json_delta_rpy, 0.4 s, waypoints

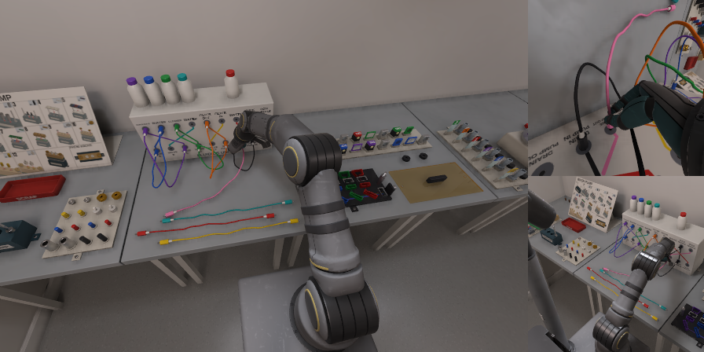R 652 126 80, 68 -24 -69, -19 85 -49, 0, tips 13 30 105, 14 45 106, 6 37 56. Base. Head -10 51. Camera 15 146 675, 62 -11 -78, -17 -98 0

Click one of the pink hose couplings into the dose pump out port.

{"arm": {"position": {"x": 8.4, "y": -0.6, "z": 0.9}, "rotation": {"roll": 0.0, "pitch": -0.1, "yaw": 0.0}, "grip": 0.01, "thumb": {"thumb_x": 1.0, "thumb_y": 8.5, "thumb_z": -2.4}, "index": {"index_x": 1.0, "index_y": -8.4, "index_z": -3.0}, "middle": {"middle_x": 0.0, "middle_y": 0.0, "middle_z": -0.4}}, "base": {"forward": 0.1, "left": 0.1, "turn_left": 0.0}}
